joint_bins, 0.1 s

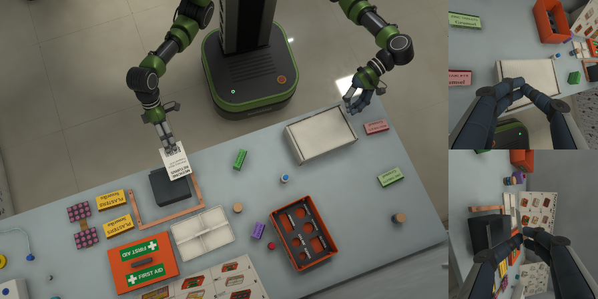R joints 42 8 102 22 -87 -50, 587 -481 972, 94 15 -32, 30 12 95, 0, tips 0 -7 145, 12 6 146, -12 6 146. L joints 9 9 102 68 -89 79, 611 130 971, 51 -40 -76, -15 -91 38, 0, tips 0 4 145, 12 -6 146, -12 -6 146. Torso joints 649. Base. Camera 978 -407 2238, -26 7 -96, 26 97 0

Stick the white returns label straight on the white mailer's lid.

121 124 132 126 129 120 0 128 128 128 128 128 128 128 128 128 128 128 128 128 128 128 0 128 128 128 128 128 128 128 128 128 128 128 128 128
